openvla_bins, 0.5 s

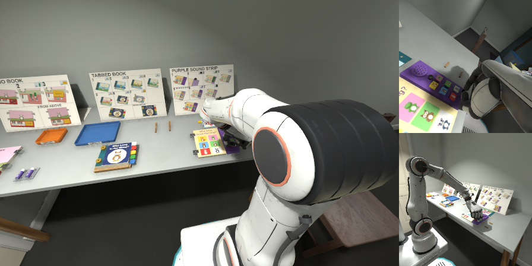R 182 64 774, 1 70 71, 98 -14 12, 0, tips 24 53 155, 26 79 157, 9 64 90, -14 61 80, -31 59 73. Base. Camera 639, 0 -71 -70

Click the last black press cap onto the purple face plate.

126 135 131 128 128 128 0 128 128 128 128 128 128 128 128 128 128 128 128 128 128 128 128 128 128
